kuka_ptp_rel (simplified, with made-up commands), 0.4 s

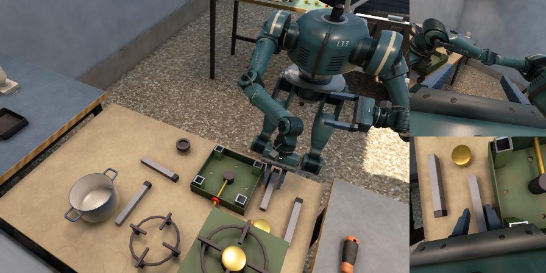R joints 74 -1 -63 53 -139 80 45, 662 7 38, 47 3 -88, 4 -100 -1, 36. L joints 27 39 -10 118 -64 64 -30, 405 99 210, 9 -99 -7, -97 -10 22, 110. Torso joints 256. Base. Camera 1182 35 803, -59 -32 -74, -47 88 -2

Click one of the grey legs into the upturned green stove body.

R: PTP_REL {A1 -0.82, A2 -1.05, A3 -0.74, A4 -3.21, A5 -0.55, A6 -2.73, A7 -0.56}
